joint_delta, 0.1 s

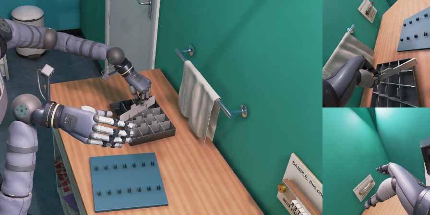R joints 35 44 9 143 22 -94 94, 497 -332 536, 88 35 -33, 45 -85 29, 96, tips 15 -12 123, 21 106 124, 4 106 125, -13 107 122, -28 104 102. L joints 39 53 -45 94 61 -48 -13, 606 283 139, 20 6 -98, -77 63 -12, 0, tips 15 -38 125, 17 -50 125, 7 -45 63, -10 -42 56, -22 -42 51. Torso joints 722. Base. Camera 476 -1192 1227, 11 79 -60, 99 -8 8

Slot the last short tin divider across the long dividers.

L511530512413711498230500t502489496i501507498m500500500r500500500l501500501 B500500500
